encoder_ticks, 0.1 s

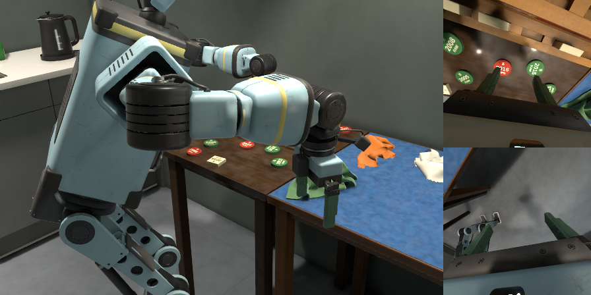R joints 62 105 -42 120 -81 80 -161, 336 -507 957, 0 0 -100, 0 -100 0, 110. L joints 96 43 -79 105 80 -90 -85, 475 191 851, -6 -5 -100, 56 -83 1, 68. Torso joints 412. Base. Camera -29 -1198 1442, 23 88 -42, 96 -27 -4
2754,3248,1574,3408,1123,2957,217,110,3145,2533,1145,3241,2959,1023,1080,68,412,0,0,2048

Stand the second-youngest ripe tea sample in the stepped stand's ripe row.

2754,3247,1575,3408,1123,2958,217,110,3092,2574,1163,3232,3044,1044,1029,68,412,0,0,2048
